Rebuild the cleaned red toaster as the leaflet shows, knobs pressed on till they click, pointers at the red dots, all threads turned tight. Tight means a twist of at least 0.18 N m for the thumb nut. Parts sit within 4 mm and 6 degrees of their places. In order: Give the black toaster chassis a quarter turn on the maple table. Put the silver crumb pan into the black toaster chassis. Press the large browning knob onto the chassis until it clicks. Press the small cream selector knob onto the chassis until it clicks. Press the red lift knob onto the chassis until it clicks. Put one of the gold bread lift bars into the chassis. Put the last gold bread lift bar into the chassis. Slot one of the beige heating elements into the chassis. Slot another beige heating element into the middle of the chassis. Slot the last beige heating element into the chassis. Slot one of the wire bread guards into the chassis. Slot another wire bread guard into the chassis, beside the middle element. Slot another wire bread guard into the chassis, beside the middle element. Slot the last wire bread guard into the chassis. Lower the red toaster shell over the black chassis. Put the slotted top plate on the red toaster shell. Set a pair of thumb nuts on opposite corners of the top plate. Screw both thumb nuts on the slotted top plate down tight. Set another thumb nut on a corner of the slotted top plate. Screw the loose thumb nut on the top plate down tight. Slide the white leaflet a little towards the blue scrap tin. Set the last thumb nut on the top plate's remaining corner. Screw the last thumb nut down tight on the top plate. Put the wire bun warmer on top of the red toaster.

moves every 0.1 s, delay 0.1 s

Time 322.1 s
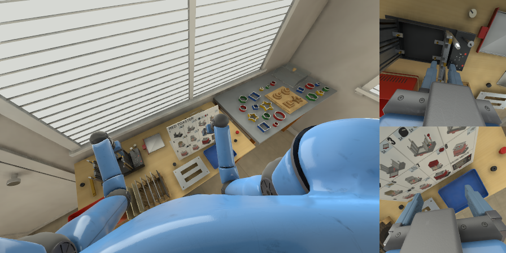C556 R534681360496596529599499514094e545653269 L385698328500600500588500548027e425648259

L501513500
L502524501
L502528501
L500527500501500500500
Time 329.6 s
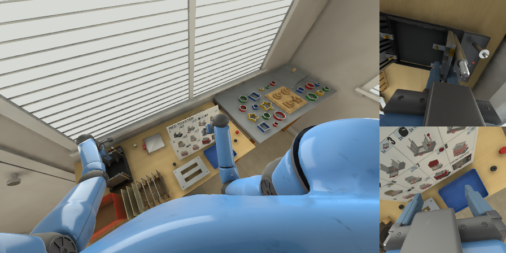C556 R533681360496596529599499514094e545653269 L359714331507600496449508586016e404633275

hold
hold
L501494499
L501482499
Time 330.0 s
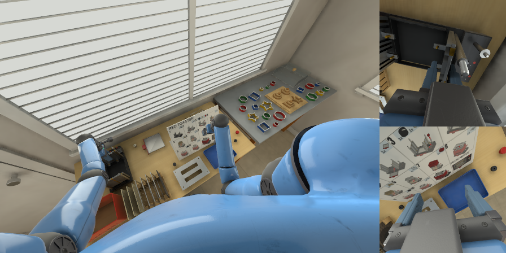C556 R533681360496596529599499514094e545653269 L359711330508599494449509586026e404632275

L501473499500500500534
L501468499
L509475506
L524492518500501501500
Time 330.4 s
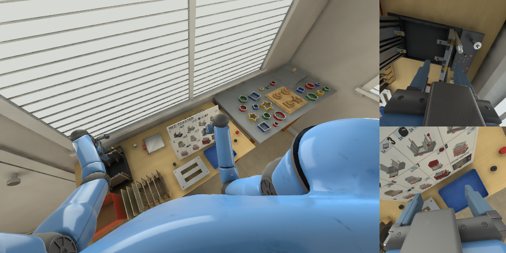C556 R534681360496596529599499514094e545653269 L362700333508600494449509586060e407635274

L535504527501502502500
L538508529501501502500
L539508529501501502500
L539506528502502502500
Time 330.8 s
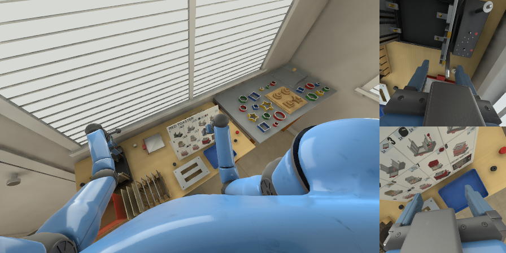C556 R533681360496596529599499514094e545653269 L377703344505600495451506587060e414635277

L540503526502502502500
L541501525502501501500
L538500524502501501500
L534500522502501502500
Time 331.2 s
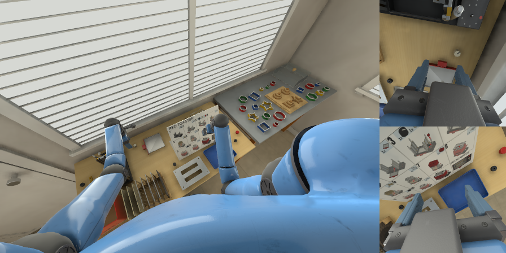C556 R533681360496596529599499514094e545653269 L395704355502600498453503588060e422635282

L528499517501501501500
L519499512501501500500
L510500507
hold
